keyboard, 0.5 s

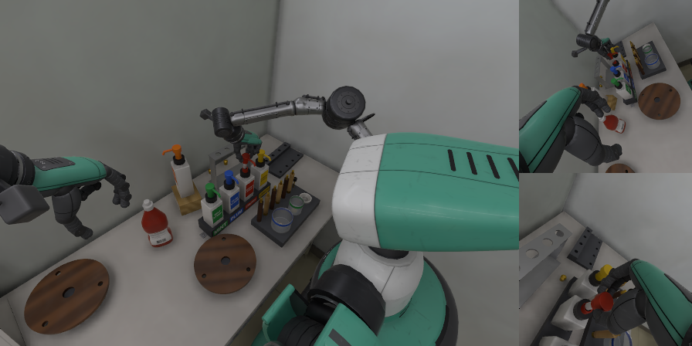R -13 546 655, 3 100 2, 67 -4 74, 23, tips 15 26 124, 24 63 125, 6 65 125, -10 43 56, -22 42 51. L -234 336 236, 0 100 0, -37 0 -93, 53, tips 16 -13 125, 24 -81 126, 7 -81 126, -10 -40 66, -21 -39 60. Base. Camera 800, 5 69 72, 100 -7 0

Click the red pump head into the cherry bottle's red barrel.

R> f8 x23 middle 0 -1 -1
